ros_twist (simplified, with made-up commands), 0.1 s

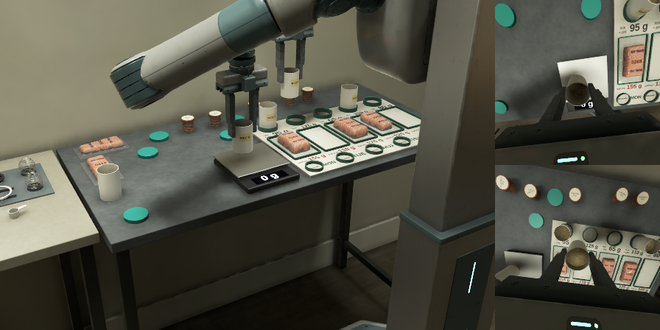R 569 3 182, 0 0 -100, 0 -100 0, 54. L 414 250 124, 0 0 -100, 2 -100 0, 54. Base. Camera -828 911 761, 78 -42 -47, -48 -88 -1

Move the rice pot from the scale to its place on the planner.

right_twist: {linear: {x: 0.068, y: -0.093, z: -0.171}, angular: {x: 0.00, y: 0.00, z: 0.00}}
right_gripper: {position: 0.046}
left_twist: {linear: {x: -0.002, y: -0.022, z: 0.002}, angular: {x: 0.00, y: 0.00, z: 0.00}}
left_gripper: {position: 0.047}
cmd_vel: {linear: {x: 0.000, y: 0.000}, angular: {z: 0.00}}
